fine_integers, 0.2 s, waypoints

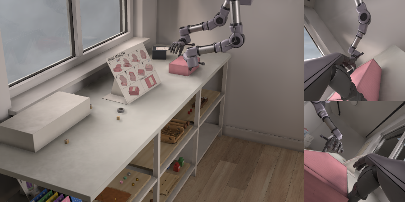R 431 -68 866, 10 66 -74, 11 73 67, 91, tips 15 -7 125, 25 99 126, 5 100 126, -15 100 122, -39 97 106. L 300 71 866, 23 -63 -74, -26 70 -67, 92, tips 16 7 124, 25 -100 125, 5 -100 125, -16 -100 122, -39 -98 105. Base. Camera -259 2799 1793, 27 -87 -41, -95 -30 1
43112,-6762,86614,2142,28720,11093,9101,1499,-652,12472,2531,9945,12582,500,9954,12550,-1550,9964,12219,-3867,9721,10554,30015,7094,86615,-4951,27758,-10644,9157,1561,663,12447,2534,-9959,12533,500,-10027,12542,-1559,-10050,12169,-3892,-9839,10512,0,0,0

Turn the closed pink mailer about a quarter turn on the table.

35400,-8538,86581,3648,28253,10861,9021,1486,-576,12364,2494,9901,12586,500,9941,12549,-1517,9947,12214,-3881,9733,10547,37932,8941,86595,-5795,27425,-10548,9150,1535,565,12480,2538,-9966,12528,500,-10006,12495,-1573,-10061,12172,-3921,-9867,10446,6,0,3
